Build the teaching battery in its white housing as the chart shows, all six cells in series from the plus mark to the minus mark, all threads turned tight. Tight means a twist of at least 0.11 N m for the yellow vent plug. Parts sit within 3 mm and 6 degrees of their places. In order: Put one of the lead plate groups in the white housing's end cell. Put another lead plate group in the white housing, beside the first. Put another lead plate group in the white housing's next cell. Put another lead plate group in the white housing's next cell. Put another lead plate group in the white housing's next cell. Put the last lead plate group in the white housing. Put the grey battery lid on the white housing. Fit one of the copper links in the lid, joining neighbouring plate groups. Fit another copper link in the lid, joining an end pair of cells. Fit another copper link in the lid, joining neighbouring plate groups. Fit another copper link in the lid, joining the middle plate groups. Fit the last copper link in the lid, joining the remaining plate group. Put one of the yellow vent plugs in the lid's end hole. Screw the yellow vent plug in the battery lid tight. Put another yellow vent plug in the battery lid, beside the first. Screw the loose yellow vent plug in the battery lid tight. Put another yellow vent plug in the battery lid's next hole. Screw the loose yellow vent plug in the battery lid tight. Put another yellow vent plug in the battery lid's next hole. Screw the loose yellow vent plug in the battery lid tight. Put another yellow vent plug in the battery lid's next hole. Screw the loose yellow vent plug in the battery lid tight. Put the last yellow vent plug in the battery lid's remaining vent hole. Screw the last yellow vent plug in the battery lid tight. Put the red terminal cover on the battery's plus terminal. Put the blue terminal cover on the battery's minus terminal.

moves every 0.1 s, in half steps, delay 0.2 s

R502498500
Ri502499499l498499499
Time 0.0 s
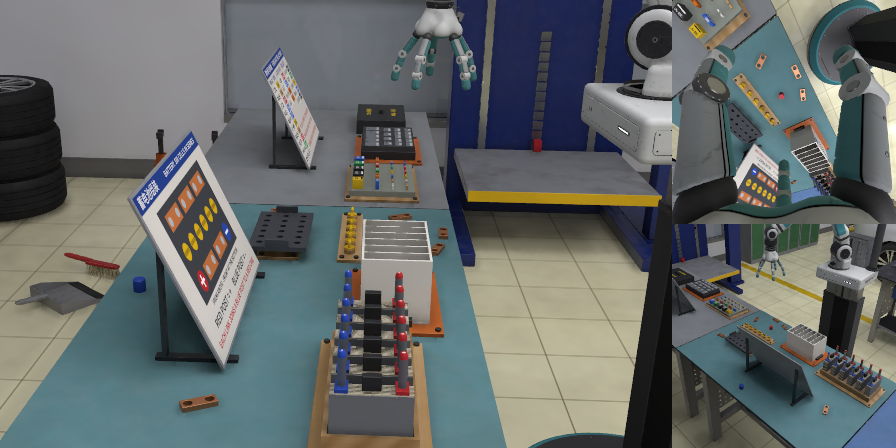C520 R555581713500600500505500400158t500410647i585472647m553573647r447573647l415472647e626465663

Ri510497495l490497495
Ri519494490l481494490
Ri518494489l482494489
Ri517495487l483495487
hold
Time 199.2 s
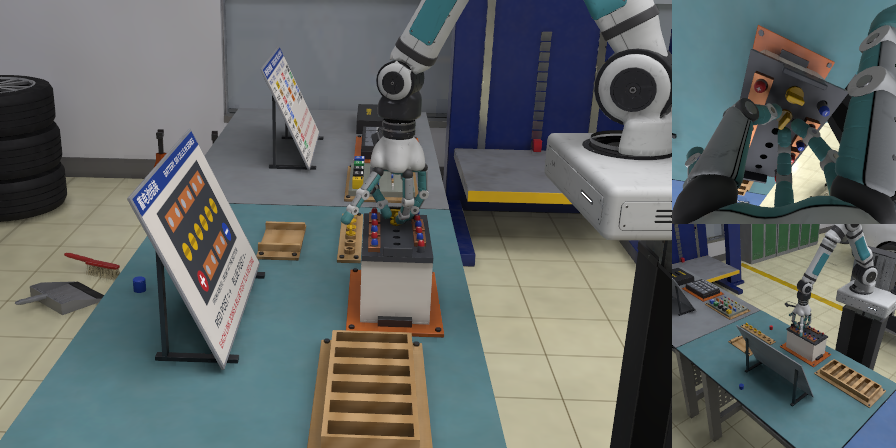C520 R530629624501600500583500444017t500484647i612463630m510513647r490514647l386464628e581481601

Rt500516492i505498495m493490494r507490494l498499497
Rt500519490m493490493l498499497
Rt500519488m493489492l497499497
Rt500519488i500500499l495498495
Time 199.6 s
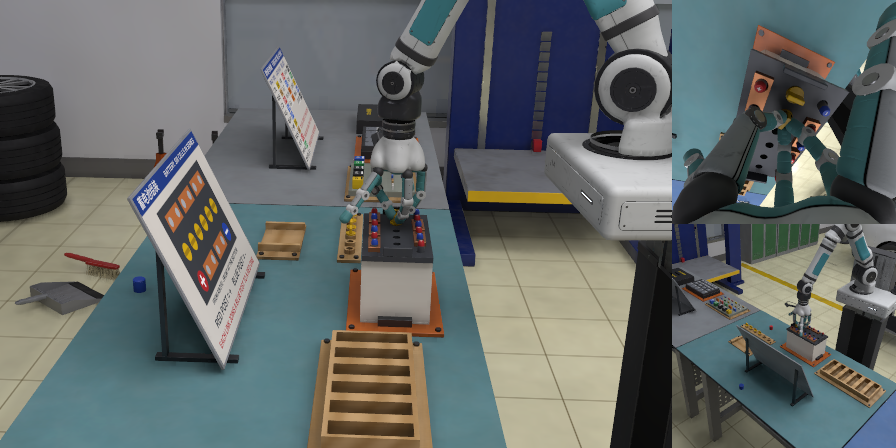C520 R530629624501600500583500444006t500493646i616462625m505509645r492512647l386463628e581481601

Rt500519487i499501501
Ri497501503r506489493l499500498
Ri496501503l502501502
hold
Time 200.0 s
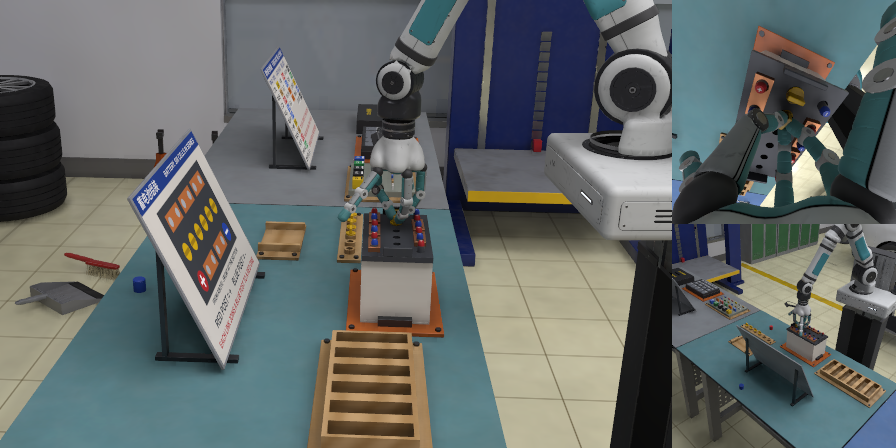C520 R530629624500600500583500444005t500494646i615463626m505509645r492513647l382462624e581481601

hold
R504498500500544500500
R502498500500590500500
R502500500500604500500
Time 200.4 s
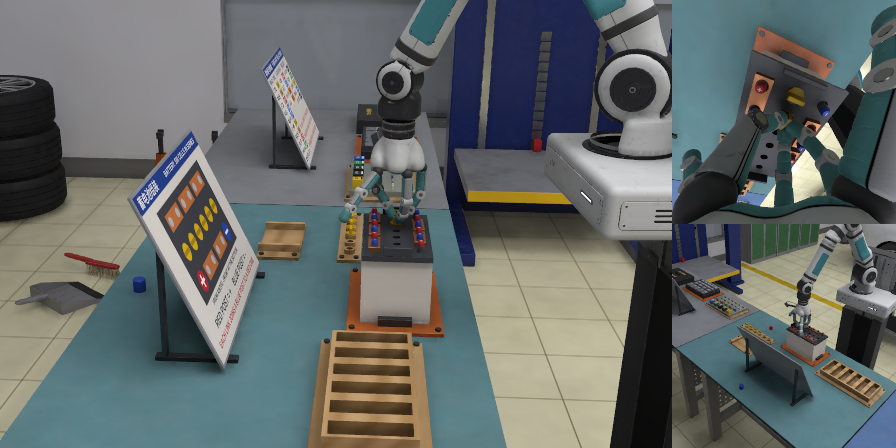C520 R530629625500600500575500433005t500494646i611464630m505509645r491512647l384463626e581481601

R502498500500602500500
R502498500500602502500
R502500500500602502500
R502498500500602500500
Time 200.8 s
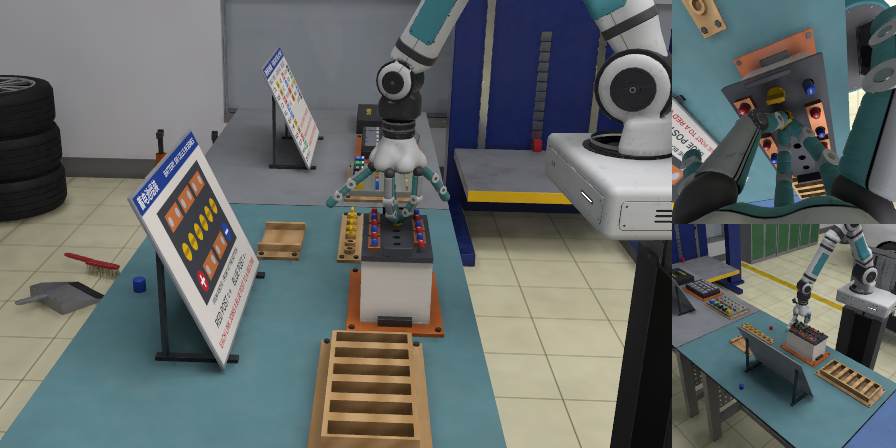C520 R530629625500600500506500400005t500494646i611464630m505509645r491513647l384463626e581481602

R502498500500602500500
R502500500500602500500
R502500500500602500500
R502498500500602500500
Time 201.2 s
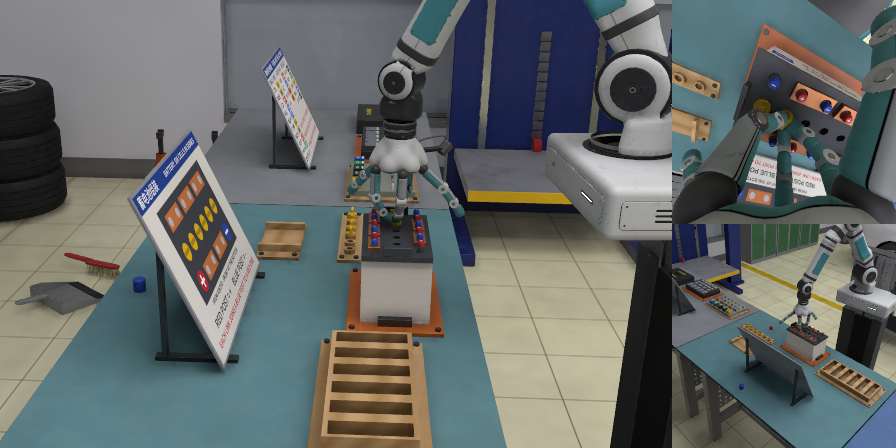C520 R530629625500600500434500425005t500494646i611464630m505510645r491513647l384463626e581481602

R502498498500602500500
R502500498500602500500
R502500500500600500500
R500500500500600500500
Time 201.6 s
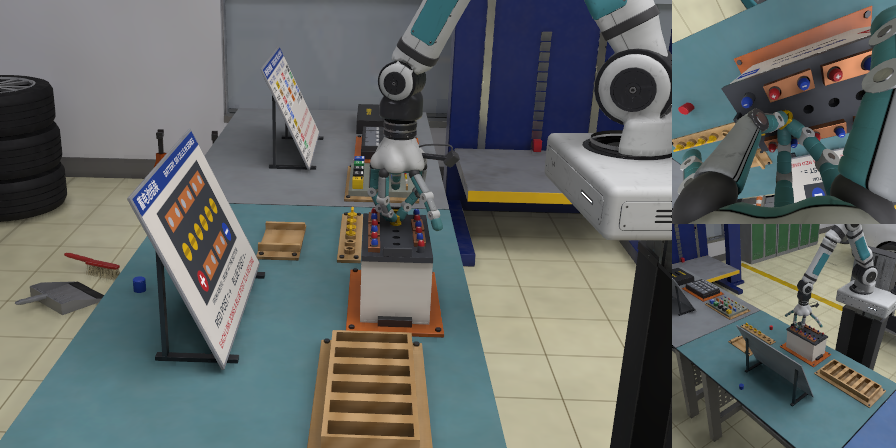C520 R530629624500600500400500492005t500494646i611464630m505510645r491513647l384463626e581481601

R500500500500602500500
R500498500500602502500
R500500502500602502500
R500500502500602500500
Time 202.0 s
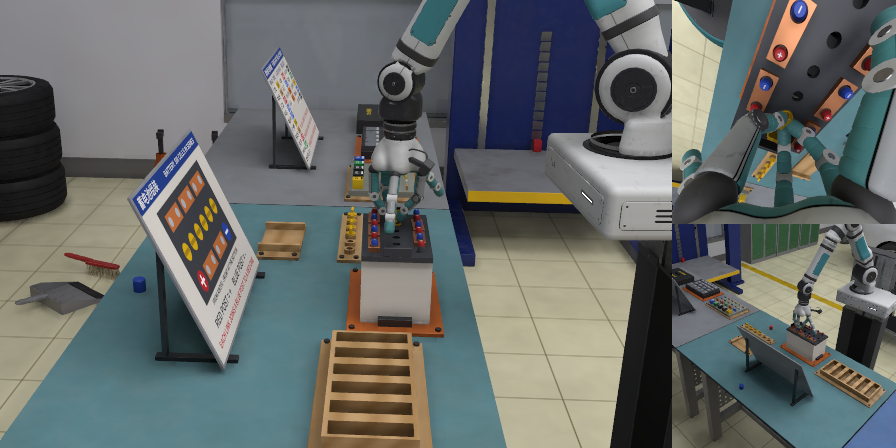C520 R530629624500600500423500563005t500494646i611464630m505510645r491513647l384463626e581481601

R500498502500602500500
R500500502500602500500
R502500502500602502500
R502498502500602502500
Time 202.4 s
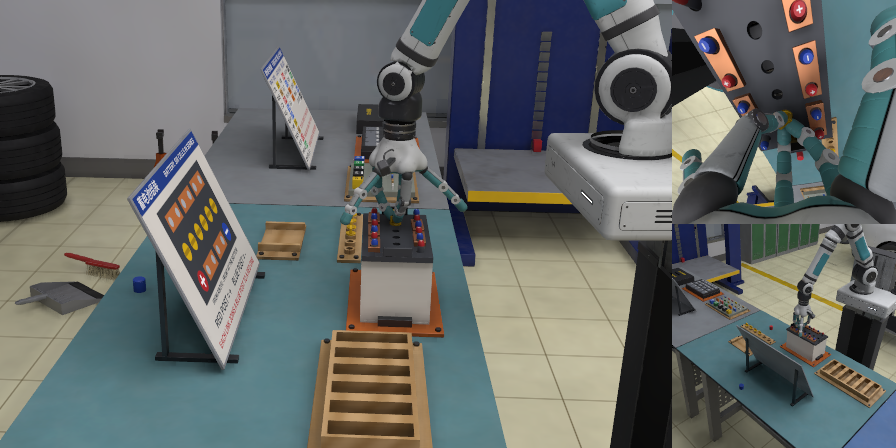C520 R530629624500600500489500599005t500494646i611464630m505509645r491512647l384463626e580481601

R502500502500602500500
R502500502500602500500
R502500502500602500500
R504500502500602500500
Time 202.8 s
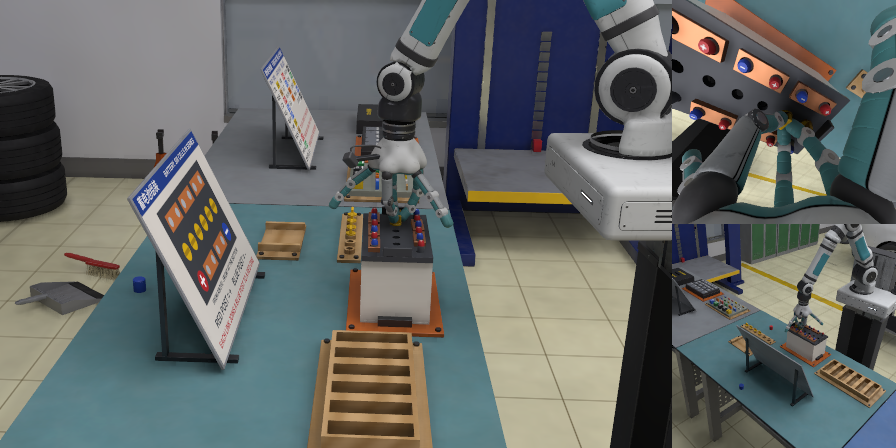C520 R530629624500600500562500579005t500494646i611464630m505510645r491512647l384463626e580481601

R504500502500602500500
R504500502500602500500
R504500502500602500500
R504500502500584500500
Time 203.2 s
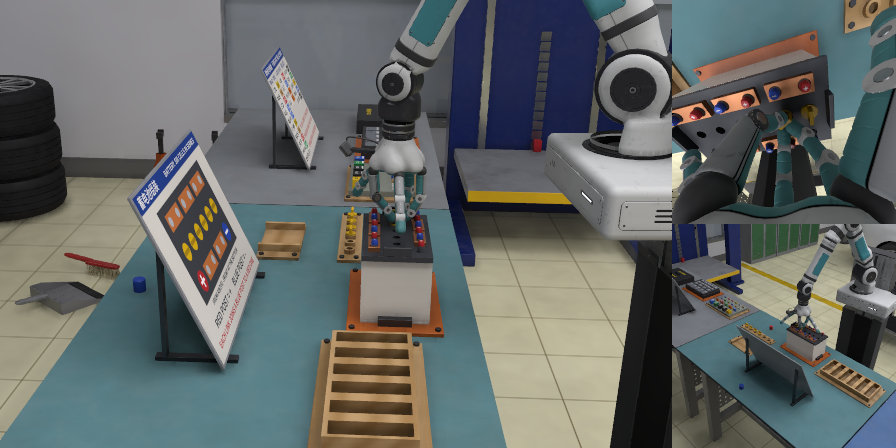C520 R530629624500600500599500513005t500494646i611464630m505510645r491512647l384463626e580481602

R502500500500546500500
R502500500
hold
hold
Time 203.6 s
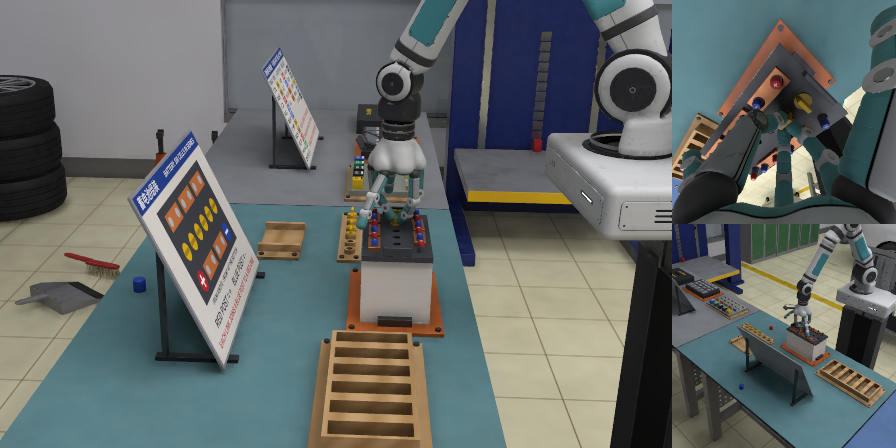C520 R530629624500600500596500473005t500494646i611464630m505510645r491512647l384463626e580481602

R502498500t500511493m496492495r504493496l502501502
Rt500502499m499499499r501499499l501500500
Rt500499500m500501500r500501500l500500499
R504498500l498499499
Rt500500499m501500500r499500500
R502496500t500500499m501501499r499501499
R502490500t500497499m503503499r498503499
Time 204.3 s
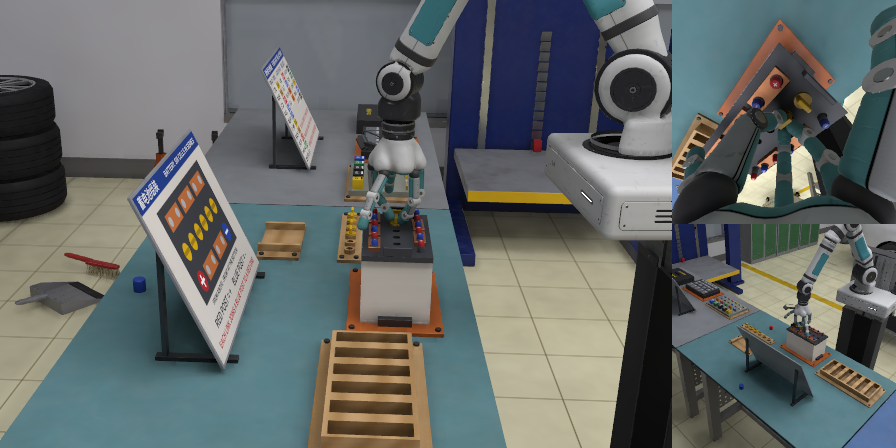C520 R530629624500600500597500474009t500491647i611464630m505511646r491514647l385463627e580481601

R502484500500494500500t500491500i501500500m504505501r498503500l502501502
R502484500500456500500m504504501
R502486500500416500500m503501502r500500501l502501502
R502490502500400500500i501500500r501499500l502500502
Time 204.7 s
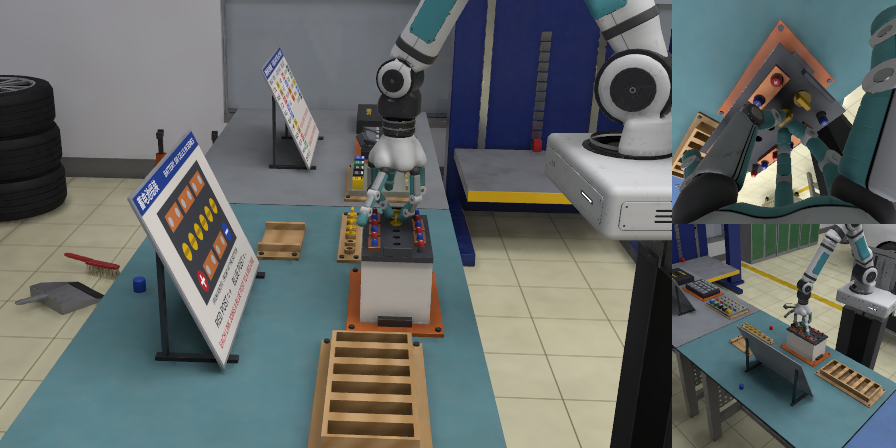C520 R530627624501600500598499480018t500486646i612464629m508514645r489516646l385463627e582480601

R502496502500398500500r501498500
R502500500500396500500l501500501
R502500500500396500500
R502498500498396500500
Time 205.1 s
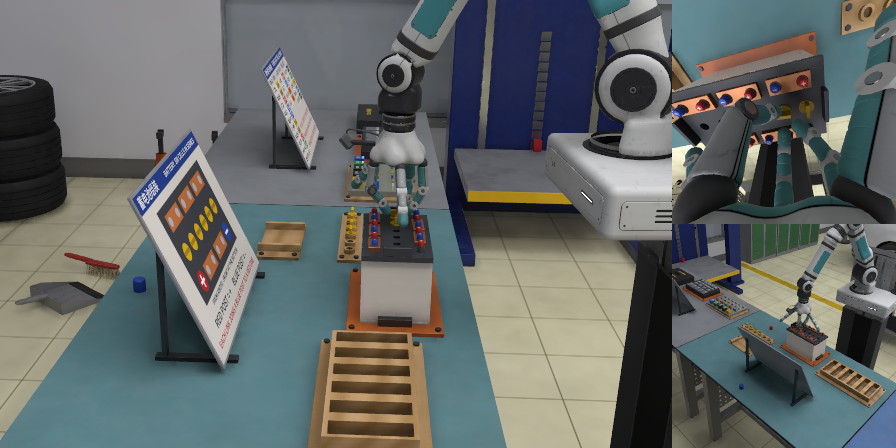C520 R530626624500600500585499552021t500482646i613463629m511515647r489515647l387463629e583480600

R502498500498396500500
R502498502500396500500
R502500500500398500500
R502500500500398500500
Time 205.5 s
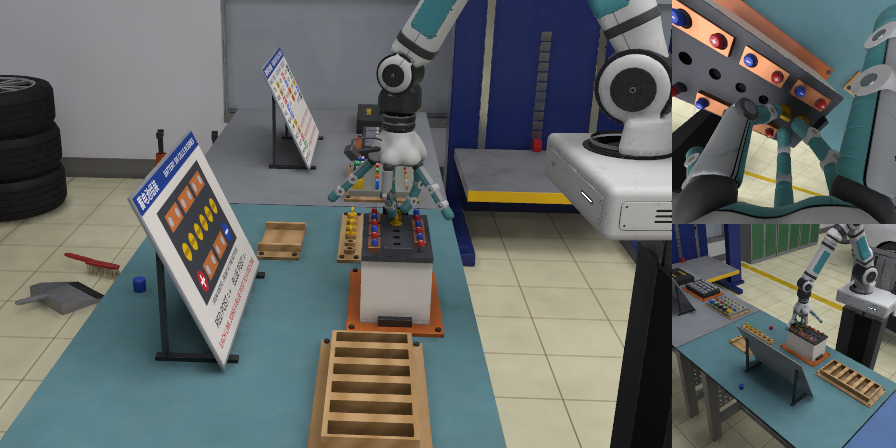C520 R530626624500600500523500597020t500482646i613464629m511515647r489515647l387463629e583480600

R502498500500396500500
R502498500500396500500
R504498500500396500500
R504500500500396500500
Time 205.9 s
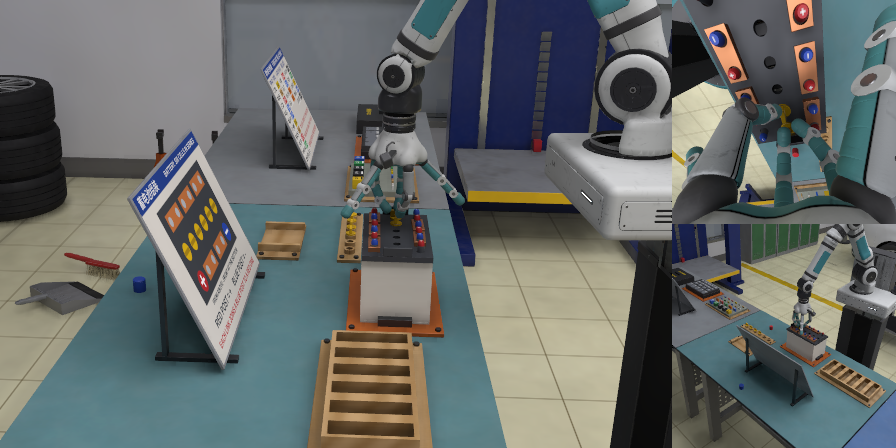C520 R530626624500600500447500585020t500482646i613464629m511515647r489515647l387463629e583480600

R502500502500396500500
R502504500500398500500
R502508500500404500500
R502514500500440500500
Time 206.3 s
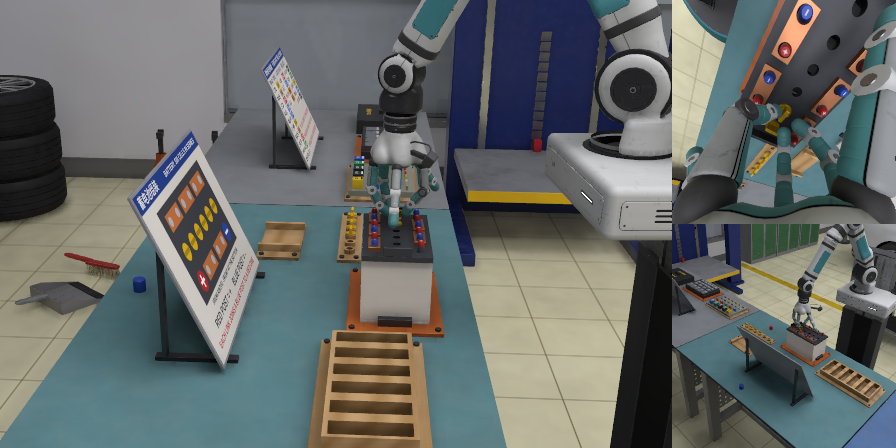C520 R530626624500600500403500522020t500482646i613464629m511515647r489515647l387463629e583480600

R502516500500480500500
R502510500
R502502500500500500500
hold
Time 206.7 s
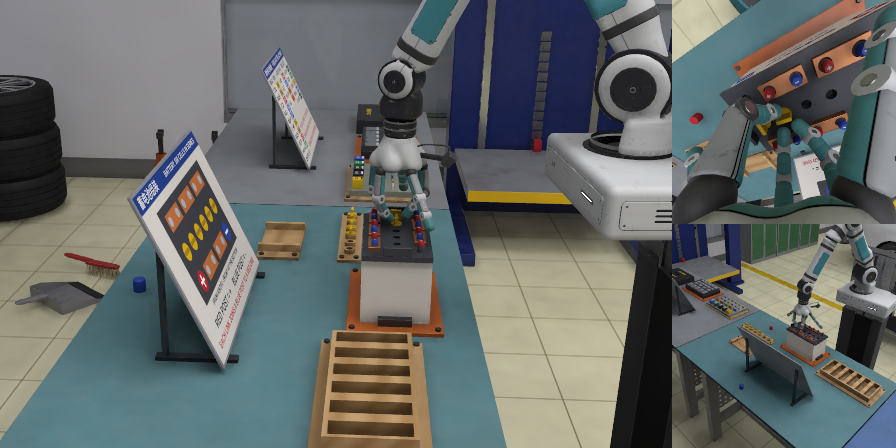C520 R530629624500600500401500486020t500482646i613464629m511515647r489515647l387463629e581481601

hold
Rt500513497i504498495m494491496r506491496l499500498
hold
Rt500514495i504498495m494492496r506492496l501500500
Rt500516493i505499495m494491495r506492496
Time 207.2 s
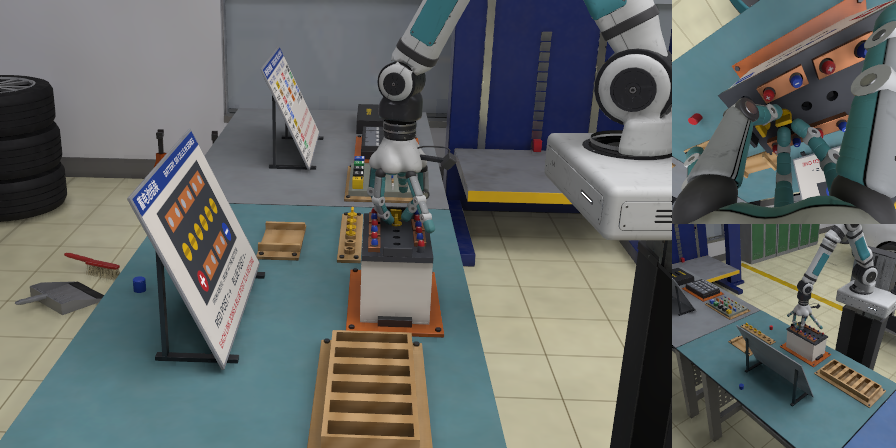C520 R530629624500600500401500486010t500489645i614463628m508511646r492511645l387463629e581481601

Rr507492495
Rt500516492m494490494
Rt500518489i501499498r506491494
hold
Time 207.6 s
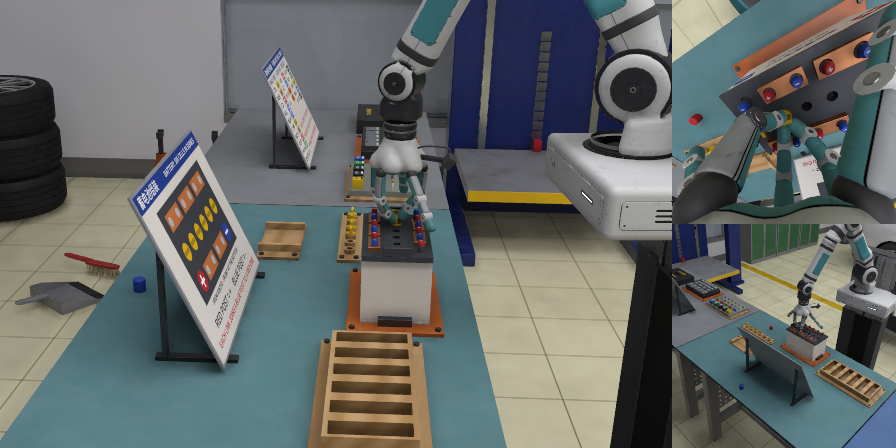C520 R530629624500600500401500486005t500493646i617462625m508512646r494509645l389463629e581481601

Ri498500501r506490493
hold
hold
R500500500500542500500
R502500500500586500500
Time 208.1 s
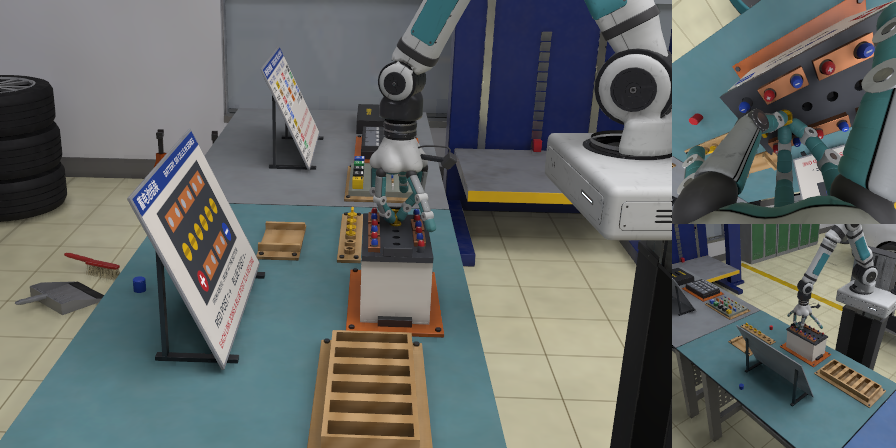C520 R530629624500600500401500486005t500494646i613463628m508512646r494509645l389463629e581481601

R502500500500602500500
R500500500500604500500
R500500500500602502500
R500500500500602502500
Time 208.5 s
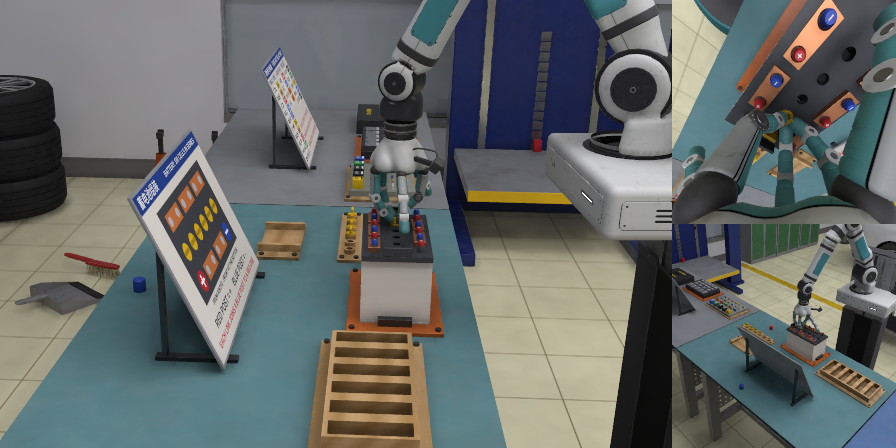C520 R530629624500600500411500546005t500494646i613463628m509511646r496511645l389463629e581481601

R500500502500602500500
R500500502500602500500
R500500502500602500500
R500500502500602502500
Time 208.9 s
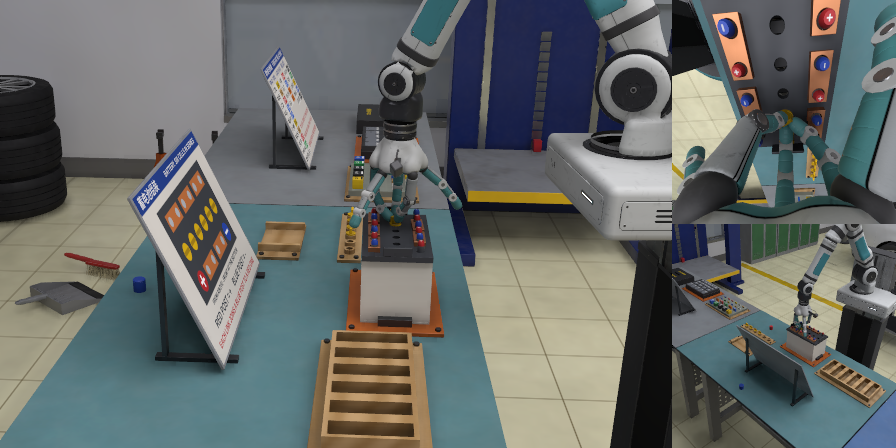C520 R530629624500600500468500595005t500494646i613463628m509510646r496511645l389463629e581481601

R500500502500604502500
R500500504500604500500
R500500504500602500500
R500500506500596502500i499501501
